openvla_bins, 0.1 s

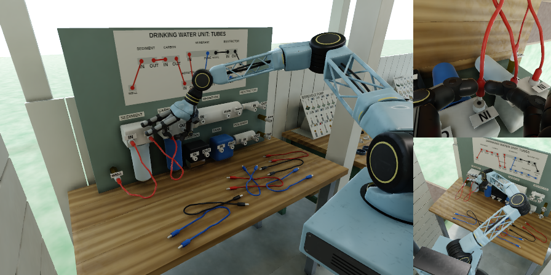R -149 2 992, -48 83 28, -76 -23 -60, 8, tips 0 -18 157, 30 119 162, 0 13 159, -30 124 157. Base. Camera 636, -3 -92 -39

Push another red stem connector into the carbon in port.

127 127 130 128 128 128 0 128 128 128 128 128 128 128 128 128 128 128 128 128 128 128
